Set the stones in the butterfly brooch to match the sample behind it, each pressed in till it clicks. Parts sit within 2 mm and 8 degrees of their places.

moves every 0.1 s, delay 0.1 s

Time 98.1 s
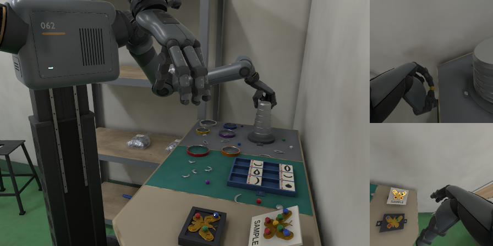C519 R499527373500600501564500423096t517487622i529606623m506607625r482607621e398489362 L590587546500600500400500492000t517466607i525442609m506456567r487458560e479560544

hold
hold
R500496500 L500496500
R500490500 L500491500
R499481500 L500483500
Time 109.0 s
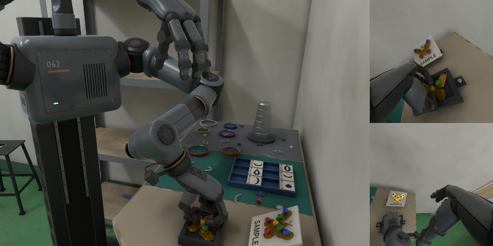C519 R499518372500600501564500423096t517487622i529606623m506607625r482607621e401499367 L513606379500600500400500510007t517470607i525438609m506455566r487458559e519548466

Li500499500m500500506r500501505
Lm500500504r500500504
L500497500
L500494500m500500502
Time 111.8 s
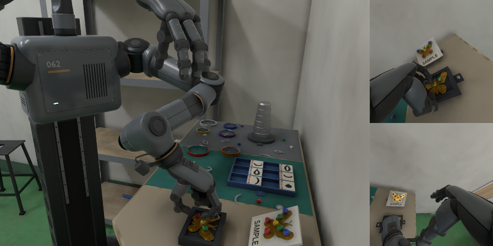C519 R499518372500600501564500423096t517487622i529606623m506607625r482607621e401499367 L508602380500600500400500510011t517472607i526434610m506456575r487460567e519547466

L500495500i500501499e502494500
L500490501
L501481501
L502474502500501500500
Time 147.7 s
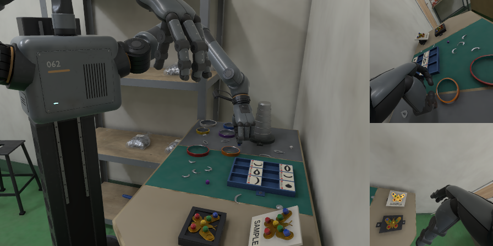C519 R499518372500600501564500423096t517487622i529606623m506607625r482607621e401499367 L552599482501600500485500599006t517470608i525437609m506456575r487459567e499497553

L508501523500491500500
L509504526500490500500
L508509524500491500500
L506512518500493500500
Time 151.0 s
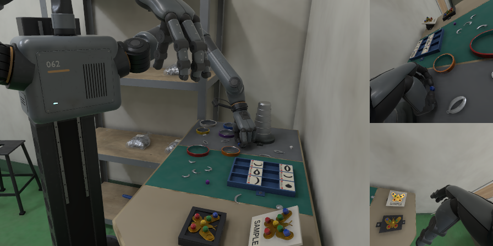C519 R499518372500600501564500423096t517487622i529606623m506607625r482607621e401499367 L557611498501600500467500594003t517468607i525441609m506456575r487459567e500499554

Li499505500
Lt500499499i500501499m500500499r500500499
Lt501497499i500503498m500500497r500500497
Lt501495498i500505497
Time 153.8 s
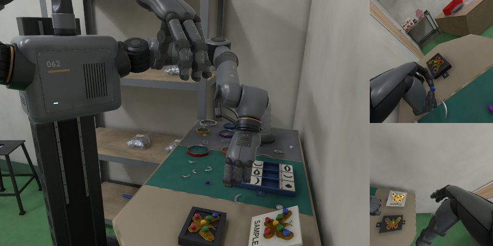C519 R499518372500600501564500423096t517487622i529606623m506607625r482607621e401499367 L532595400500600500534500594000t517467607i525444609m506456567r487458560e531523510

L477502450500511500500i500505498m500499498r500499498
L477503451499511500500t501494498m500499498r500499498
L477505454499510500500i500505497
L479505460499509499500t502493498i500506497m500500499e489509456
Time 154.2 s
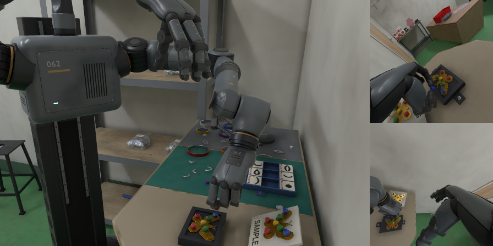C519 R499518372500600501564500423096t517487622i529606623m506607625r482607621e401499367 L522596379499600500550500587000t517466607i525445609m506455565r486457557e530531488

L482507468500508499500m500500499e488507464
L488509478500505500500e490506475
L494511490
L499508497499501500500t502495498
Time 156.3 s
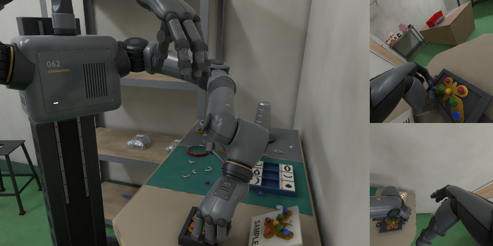C519 R499518373500600501564500423096t517487622i529606623m506607625r482607621e401499367 L516605366500600500558500581000t517466607i525444609m506456567r487458560e524538470

L500501500
Lt502496498i500504498m500500499
Lm500499498r500500499
Lt502495498i500505498r500500498
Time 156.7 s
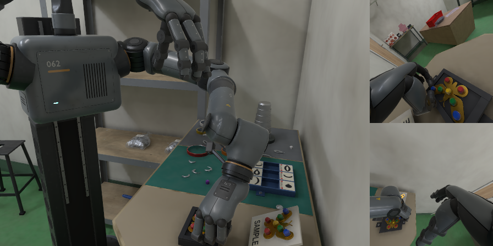C519 R499518373500600501564500423096t517487622i529606623m506607625r482607621e401499367 L516605366500600500558500581000t517466607i525445609m506456567r487458560e524538470

Lm500499498
Lt501495498m500500498r500499498
Lt501496498i500504498m500500499
Lt500499499i500501499r500500501
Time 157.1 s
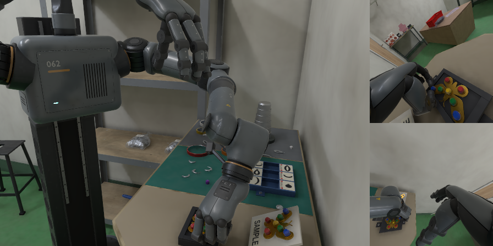C519 R499518372500600501564500423096t517487622i529606623m506607625r482607621e401499367 L516606366500600500558500581000t517466607i525445609m506455564r486457557e524538470

Lt500501500i500499500m500500501
Lt500501500i500498500
Lt500502500i500498500m500500501
Lt500503500i500497500
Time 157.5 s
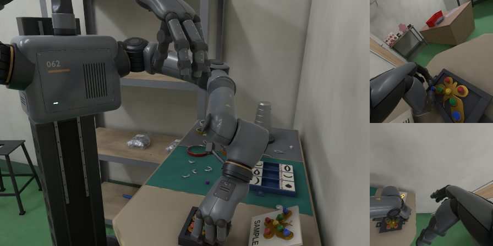C519 R499518372500600501564500423096t517487622i529606623m506607625r482607621e401499367 L516606366500600500558500581001t517467607i525443609m506455565r487458559e524538470

Lt501507501i501493500m500500502r500501501
Lt501508502m500501505r500502504
Lt501507501m500500506r500501505
Lt500500501i500498500m500500506r500501505
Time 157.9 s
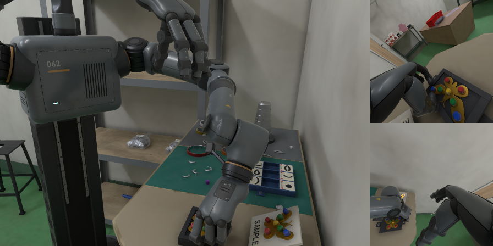C519 R499518372500600501564500423096t517487622i529606623m506607625r482607621e401499367 L516606366500600500558500581011t517474608i525437609m506456569r487459561e524538470

Lt500497499m500500504r500500504
L500497500t500498499i500501499
L500494500t500498500i500500501m500500502r500500502
L500493501i500500501
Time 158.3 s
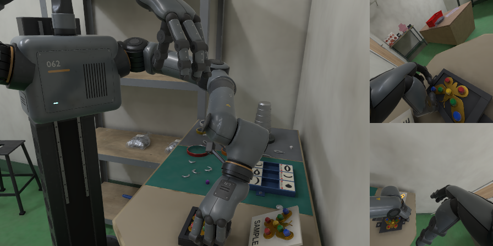C519 R499518372500600501564500423096t517487622i529606623m506607625r482607621e401499367 L516605366500600500558500581010t518473607i526436608m506456574r487459566e524538470

L501494502i500499500m500500501
L504495505
L506496507
L506499508
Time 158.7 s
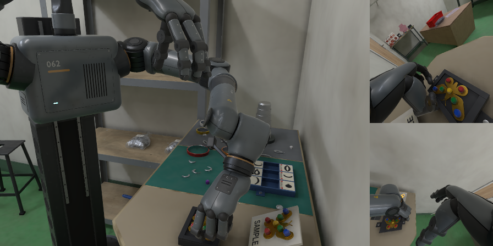C519 R499518372500600501564500423096t517487622i529606623m506607625r482607621e401499367 L518603367500600500558500581009t518472608i526435609m506456575r487460567e525537472

L505501507
L502504504
L500506501
L500509500
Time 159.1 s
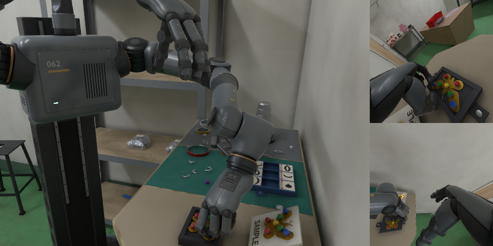C519 R499518373500600501564500423096t517487622i529606623m506607625r482607621e401499367 L519603369500600500558500581009t518472608i526436608m506456575r487460567e525537473

L500513500i500500501
L501515501i500499503
L502515502i500499503
L502515503
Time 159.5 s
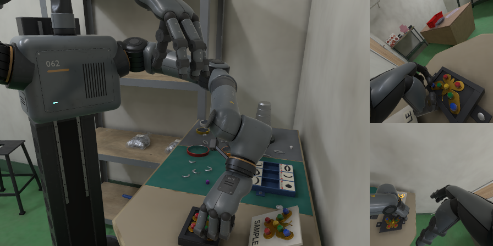C519 R498517373501600500564500423096t517487622i529606623m506607625r482607621e401499367 L518604368500600499558501581008t518471608i525438605m506456575r487460567e525538473

L503514503i500497505
L503507503i500496505
L503501504i500495506e502494502
L502496503t500501500i501494507
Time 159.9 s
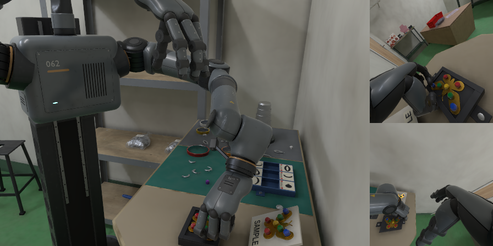C519 R498518373500600500564500423096t517487622i529606623m506607625r482607621e401499367 L518604369499600499558501581008t518471608i525438606m506456575r487460567e525538473

L501493501i501494507
L500494500
L500496500i500497502
Li500499500
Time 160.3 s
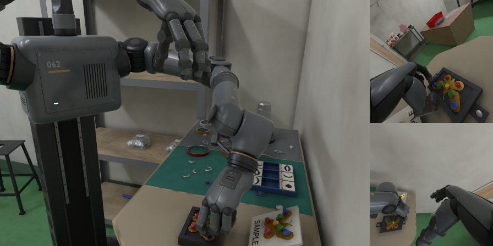C519 R499518373500600501564500423096t517487622i529606623m506607625r482607621e401499367 L519602369500600500558500581012t518472608i526432613m506456575r487460567e526536474

Li500503497
R500500500 Li500504496
hold
hold
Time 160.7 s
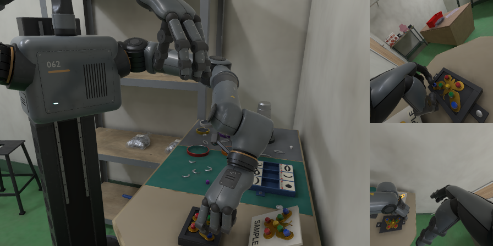C519 R499518372500600501564500423096t517487622i529606623m506607625r482607621e401499367 L519601369500600500558500581010t517472608i526435610m506456575r487460567e526536474

hold
hold
L499500499
hold
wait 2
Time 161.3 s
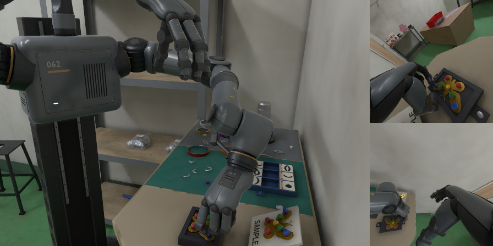C519 R499518372500600501564500423096t517487622i529606623m506607625r482607621e401499367 L519601369500600500558500581010t517472608i526435609m506456575r487460567e526536473

L500502500
L499505500
L499507501
L499507500
L500510500
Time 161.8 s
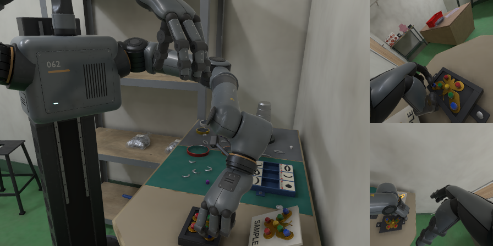C519 R499518372500600501564500423096t517487622i529606623m506607625r482607621e401499367 L519603369500600500558500581010t517472608i526436609m506456575r487460567e525537473

L500515501
L501517502
L502518503
L502517503i500497504
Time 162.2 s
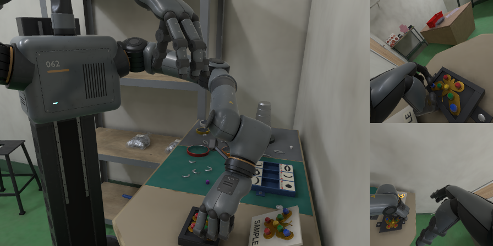C519 R498517373500600500564500423096t517487622i529606623m506607625r482607621e401499367 L518605368500600499558501581009t517472608i525438605m506456575r487460567e525538472

L503515504i500496505
L503508504i500495506
L503500504i501494507
L502495503
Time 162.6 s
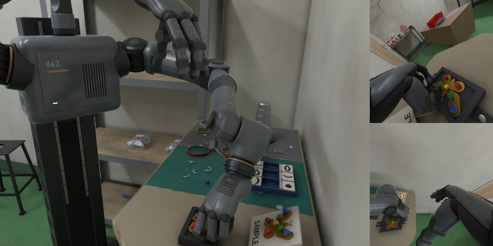C519 R498518373500600501564500423096t517487622i529606623m506607625r482607621e401499367 L518604368500600499558501581009t517472608i525438605m506456575r487460567e525538473

L501492502i501494507
L500493501i500495505
L499495500i500500501
Li500503497
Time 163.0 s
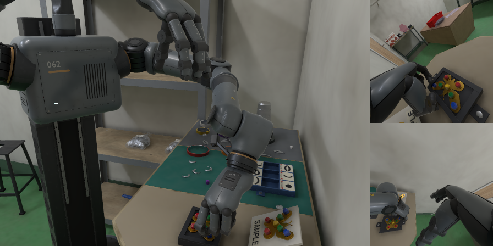C519 R499518372500600501564500423096t517487622i529606623m506607625r482607621e401499367 L519602369500600500558500581012t517472608i526432613m506456575r487460567e526537474

L500499499i500504496
hold
hold
L500494501e501494502
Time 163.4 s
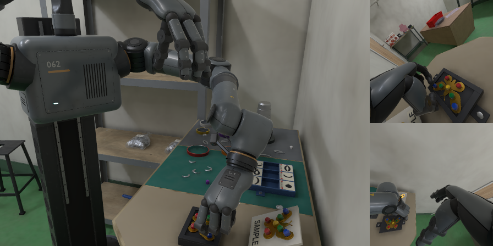C519 R499518372500600501564500423096t517487622i529606623m506607625r482607621e401499367 L519601369500600500558500581010t517472608i526435609m506456575r487460567e526536473

L499487502t500503500i500497500e502491504
L498479503t500509500i501491500e503489506
L495473506t500512500i501488500e505485510
L492468509
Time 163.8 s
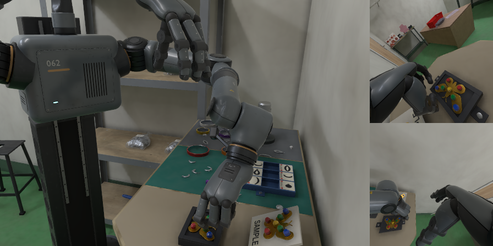C519 R499518372500600501564500423096t517487622i529606623m506607625r482607621e401499367 L518595370500600500558500581019t517478608i526429609m506456575r487460567e527531476

L489466513
L488469514
L489475514
L491483510
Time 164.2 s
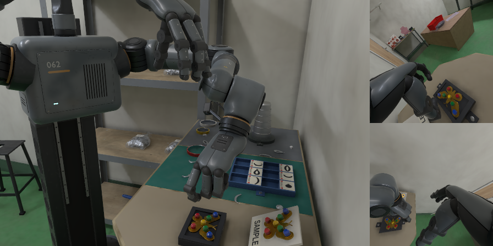C519 R499518372500600501564500423096t517487622i529606623m506607625r482607621e401499367 L514583374500600500558500581029t517484608i527423609m506456575r487460567e529526481

L494490507
L497496503
L499499501500500500500
hold
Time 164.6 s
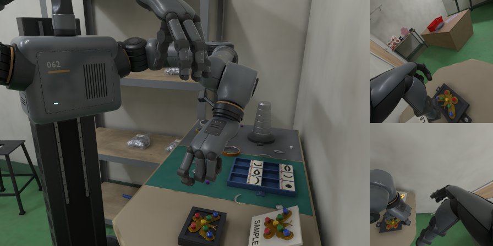C519 R499518372500600501564500423096t517487622i529606623m506607625r482607621e401499367 L511578378500600500558500581029t517485608i527423609m506456575r487460567e530524485

hold
L500500500
hold
hold
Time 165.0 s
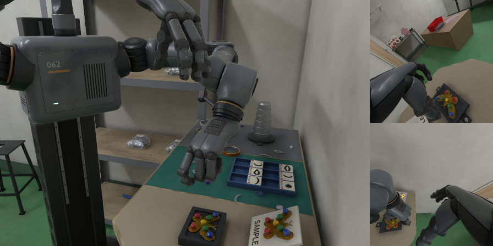C519 R499518372500600501564500423096t517487622i529606623m506607625r482607621e401499367 L511578378500600500558500581029t517485608i527423609m506456575r487460567e530524485

hold
hold
hold
hold
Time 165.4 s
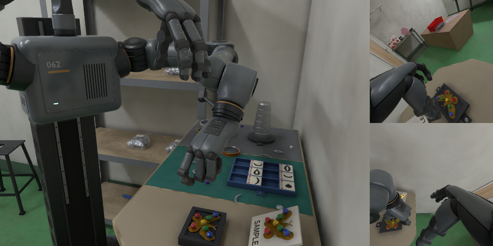C519 R499518372500600501564500423096t517487622i529606623m506607625r482607621e401499367 L511578378500600500558500581029t517485608i527423609m506456575r487460567e530524485

done
